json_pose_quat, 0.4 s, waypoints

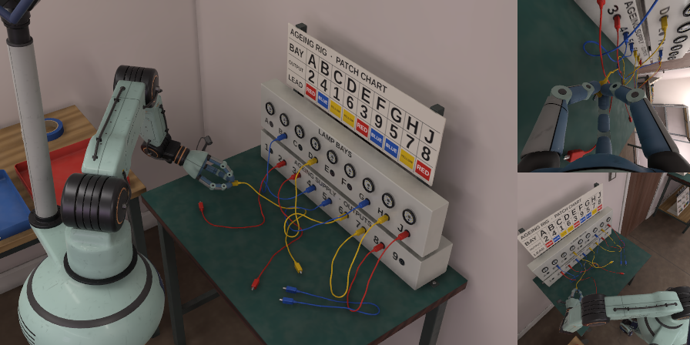R 480 247 826, 60 -69 -39, -44 -70 56, 5, tips 0 -14 145, 4 1 144, -12 7 145. Base. Camera -317 -1074 2090, 44 64 -63, 82 -57 0
{"arm": {"position": [0.480, 0.247, 0.826], "rotation": [0.378, 0.831, -0.082, 0.400], "gripper": 0.005, "thumb": [0.000, -0.014, 0.145], "index": [0.004, 0.001, 0.144], "middle": [-0.012, 0.007, 0.145]}, "base": [0.000, 0.000, 0.000]}

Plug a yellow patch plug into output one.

{"arm": {"position": [0.485, 0.288, 0.807], "rotation": [0.334, 0.842, -0.300, 0.299], "gripper": 0.000, "thumb": [-0.001, -0.006, 0.141], "index": [0.002, 0.000, 0.143], "middle": [-0.005, -0.001, 0.140]}}
